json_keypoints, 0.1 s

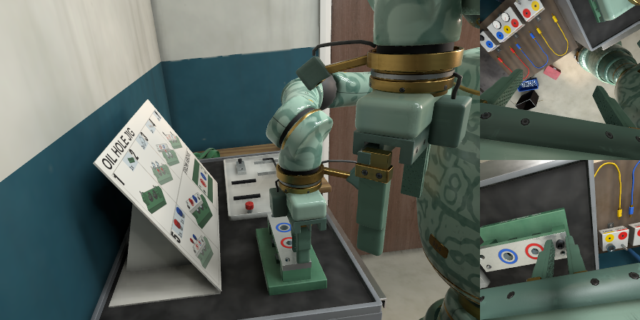R 473 106 1034, 0 0 -100, -1 100 0, 19. L 418 272 1204, 1 0 -100, -71 -70 0, 110. Base. Camera 577 545 1388, -4 -92 -39, -99 8 -9
{"right": {"points": [472.2, 106.6, 1153.8, 473.0, 87.0, 1033.8, 472.5, 125.6, 1033.7]}, "left": {"points": [416.4, 272.6, 1324.1, 371.3, 226.4, 1203.9, 463.8, 317.7, 1204.4]}, "base": [0.0, 0.0, 0.000]}

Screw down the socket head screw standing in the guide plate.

{"right": {"points": [471.7, 106.1, 1154.4, 481.4, 89.0, 1034.4, 463.1, 123.0, 1034.3]}, "base": [-0.1, 0.0, 0.000]}
